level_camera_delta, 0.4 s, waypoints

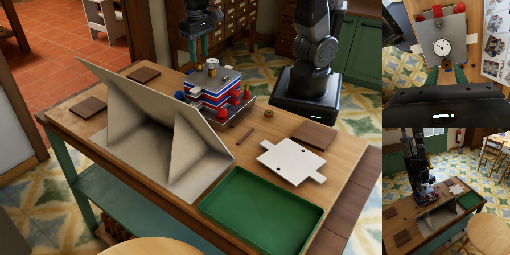R -2 442 924, 0 100 0, -71 0 -71, 39. Base. Camera 645, -4 62 78, 100 6 0

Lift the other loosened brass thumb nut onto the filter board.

R499483500500607500500 B500500500
